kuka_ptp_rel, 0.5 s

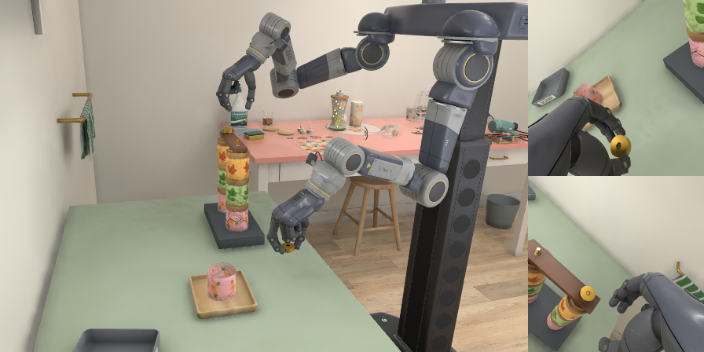R joints 29 71 -56 99 45 -99 40, 540 -113 1122, -1 -1 -100, 99 13 -1, 42, tips 15 18 124, 24 75 126, 6 75 125, -10 40 66, -21 39 60. L joints -5 13 19 96 5 -74 -12, 509 255 870, -2 -4 -100, -100 -3 2, 22, tips 15 -27 124, 23 -65 125, 6 -64 125, -10 -42 56, -22 -41 51. Torso joints 643. Base. Camera 838 1118 1344, -28 -91 -32, -96 28 3

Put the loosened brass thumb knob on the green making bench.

R: PTP_REL {A1 -8.50, A2 2.64, A3 -1.88, A4 -10.91, A5 -1.58, A6 5.46, A7 0.60}
L: PTP_REL {A1 1.79, A2 -2.74, A3 0.98, A4 -6.62, A5 4.37, A6 8.01, A7 -6.69}
L: GRIP(7.6)
